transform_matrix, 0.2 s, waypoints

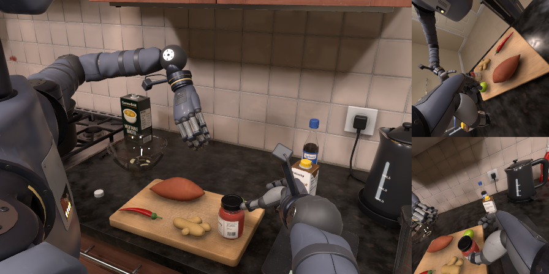R 479 27 155, -36 77 -53, 91 42 0, 69, tips 15 5 125, 24 89 126, 7 89 126, -10 40 66, -21 39 59. L 434 311 177, 50 -6 -87, 44 88 19, 61, tips 15 -9 124, 21 -84 125, 4 -85 125, -13 -85 121, -28 -87 109. Camera 196 -504 541, 28 88 -39, 95 -30 0
right matrix: -0.225 0.907 -0.355 0.479 0.479 0.420 0.771 0.027 0.848 0.003 -0.529 0.155; gripper: 0.069; thumb: 0.015 0.005 0.125; index: 0.024 0.089 0.126; middle: 0.007 0.089 0.126; ring: -0.010 0.040 0.066; little: -0.021 0.039 0.059
left matrix: -0.751 0.436 0.495 0.434 0.471 0.880 -0.060 0.311 -0.462 0.188 -0.867 0.177; gripper: 0.061; thumb: 0.015 -0.009 0.124; index: 0.021 -0.084 0.125; middle: 0.004 -0.085 0.125; ring: -0.013 -0.085 0.121; little: -0.028 -0.087 0.109

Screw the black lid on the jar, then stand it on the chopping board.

right matrix: -0.224 0.907 -0.357 0.483 0.478 0.422 0.770 0.020 0.849 0.002 -0.528 0.165; thumb: 0.015 0.004 0.125; index: 0.024 0.089 0.125
left middle: 0.004 -0.084 0.125
